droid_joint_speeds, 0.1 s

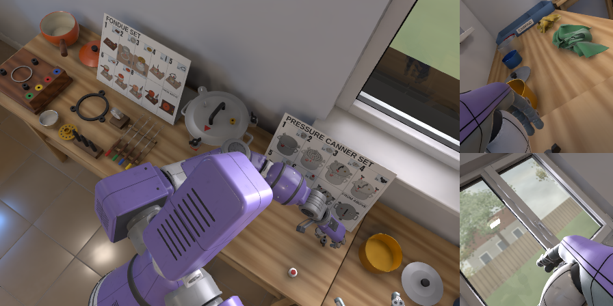R joints 30 35 57 139 -92 74 -111, 358 -301 512, 51 86 -7, 84 -47 27, 96, tips 15 -12 123, 21 106 124, 4 106 125, -13 107 122. L joints 93 6 -97 66 76 -36 3, 540 -141 72, 1 -3 -100, -48 87 -3, 38, tips 15 -21 124, 24 -73 126, 6 -73 125, -10 -40 66. Torso joints 473. Base. Camera 46 -172 1335, 28 35 -90, 84 -54 5

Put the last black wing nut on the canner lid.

[0.00, 0.00, -0.01, 0.01, -0.01, 0.00, 0.01, 0.00, 0.000, 0.000, 0.000, 0.000, 0.000, 0.000, 0.000, 0.000, 0.000, 0.000, 0.000, 0.000, -0.15, -0.17, 0.08, -0.43, 0.22, 0.00, -0.43, 0.60, 0.000, 0.000, 0.000, 0.000, 0.000, 0.000, 0.000, 0.000, 0.000, 0.000, 0.000, 0.000, 0.000, 0.000, 0.000, 0.00]
